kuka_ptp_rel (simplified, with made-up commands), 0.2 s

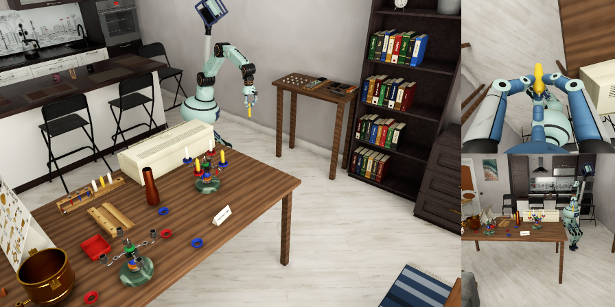R joints 51 31 69 7 74 120, 366 -445 304, 0 -1 -100, -99 -13 0, 14, tips 0 -13 146, 13 8 146, -14 8 146. Torso joints 236. Base. Camera 618 -2579 1230, -16 84 -52, 99 15 -6

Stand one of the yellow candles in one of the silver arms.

PTP_REL {A1 0.12, A2 0.18, A3 -0.21, A4 0.07, A5 0.09, A6 -0.14}
GRIP(0.0)
SET_base({forward 63.7, left 4.4, turn_left -4.35})
